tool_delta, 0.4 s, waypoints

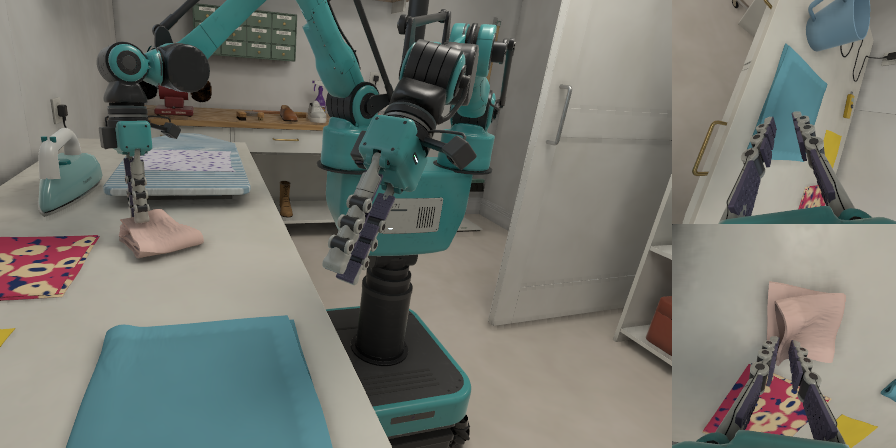R -343 281 752, 8 99 -12, 60 -14 -79, 17. L 26 197 422, -36 77 -53, -42 -64 -64, 26. Camera 1136, 3 35 94, 100 -8 0

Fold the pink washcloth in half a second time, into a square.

R523496469506501500539 L500500500
